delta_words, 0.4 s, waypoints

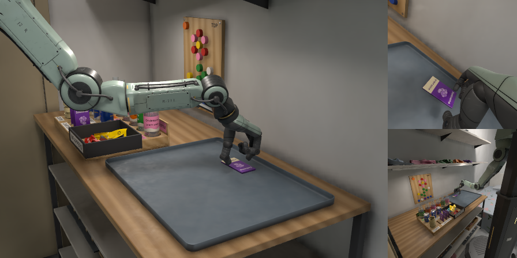R 134 481 1182, -5 100 0, 84 4 54, 38, tips 20 17 139, 20 95 140, 8 53 89, -13 49 79. Base. Camera 523, 0 31 95, 100 0 0

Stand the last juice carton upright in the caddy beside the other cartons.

R right 25 up 1 away 8 tipaway 2 tipright 1 open 1t500500500i500500500m500500500r500500500 B500500500
